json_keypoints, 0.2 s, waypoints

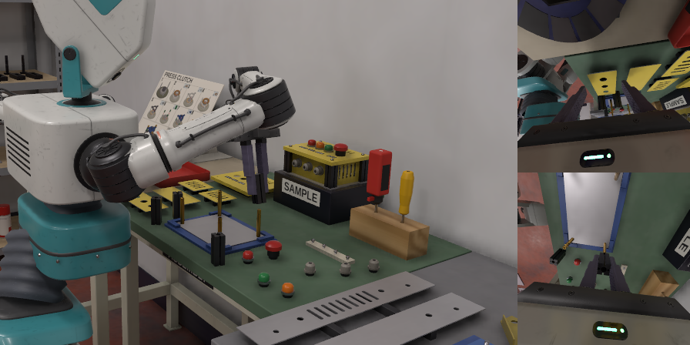R 455 -103 131, 0 -22 -97, 100 4 -1, 24. L 314 303 56, 3 -70 -71, 100 4 0, 85. Base. Camera -399 -1337 598, 55 79 -27, 83 -56 3
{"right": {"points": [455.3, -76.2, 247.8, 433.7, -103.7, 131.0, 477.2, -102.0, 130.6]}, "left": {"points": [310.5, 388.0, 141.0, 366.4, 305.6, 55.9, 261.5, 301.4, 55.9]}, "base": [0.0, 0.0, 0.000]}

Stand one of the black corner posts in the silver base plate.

{"right": {"points": [453.9, -76.1, 243.5, 444.9, -103.4, 126.6, 465.0, -102.6, 126.6]}, "left": {"points": [310.6, 387.8, 141.2, 366.5, 305.4, 56.2, 261.6, 301.2, 56.1]}}
